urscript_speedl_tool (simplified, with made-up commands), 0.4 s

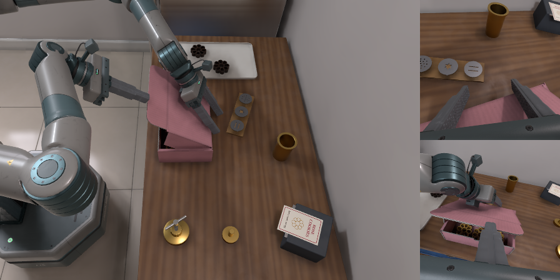R -141 731 595, 78 62 12, 15 0 -99, 0. L 80 883 633, 56 77 -31, -15 -27 -95, 89. Base. Camera 949, 5 85 53, 100 -6 0

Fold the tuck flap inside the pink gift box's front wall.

right: speedl(in_tool([-0.100, -0.002, 0.048, 0.01, 0.05, -0.01]), a=5)
right: rq_move(253)
left: speedl(in_tool([0.000, 0.001, -0.001, 0.00, 0.00, 0.00]), a=5)
left: rq_move(77)
set_base([0.000, 0.000, 0.000])
